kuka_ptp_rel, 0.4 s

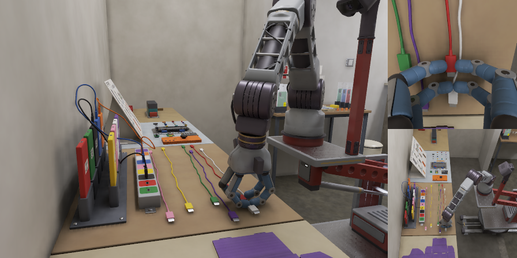R joints -45 46 88 -6 51 -131, 749 422 1, 0 -11 -99, -100 0 0, 10, tips 18 -15 131, 18 12 131, -18 8 130, -18 -7 130. Torso joints 336. Base. Camera 1008 977 310, -23 -95 -21, -97 23 0

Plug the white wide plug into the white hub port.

PTP_REL {A1 0.30, A2 -2.09, A3 1.15, A4 -0.05, A5 0.09, A6 0.47}
GRIP(0.0)
SET_thumb({thumb_x 0.0, thumb_y 1.1, thumb_z -0.4})
SET_index({index_x 0.0, index_y -1.0, index_z -0.5})
SET_middle({middle_x 0.0, middle_y -0.9, middle_z -0.4})
SET_ring({ring_x 0.0, ring_y 1.4, ring_z -1.1})
